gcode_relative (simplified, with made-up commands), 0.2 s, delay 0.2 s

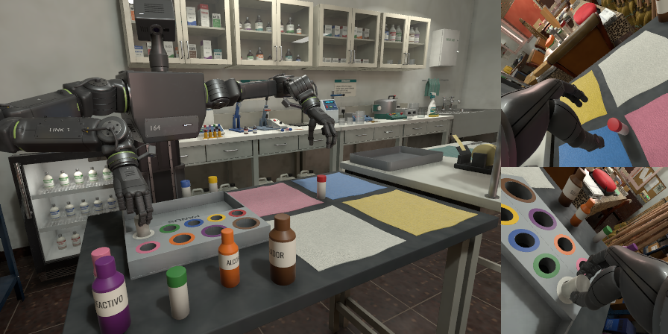R 461 -223 80, -3 -2 -100, 100 0 -3, 23, tips 14 21 104, 21 56 105, 6 56 105, -8 35 47, -18 35 43. L 494 339 183, 0 0 -100, -100 0 0, 60, tips 13 -4 105, 20 -76 106, 5 -76 105, -8 -34 56, -18 -33 50. Base. Camera 1075 -366 327, -78 57 -23, 60 80 -4

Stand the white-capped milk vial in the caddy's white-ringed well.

T1 G91 G1 X-0.5 Y-0.4 Z3.1 A0.0 B0.0 C0.0 S7.9
T2 G91 G1 X0.0 Y0.0 Z0.0 A0.0 B0.0 C0.0 S59.8
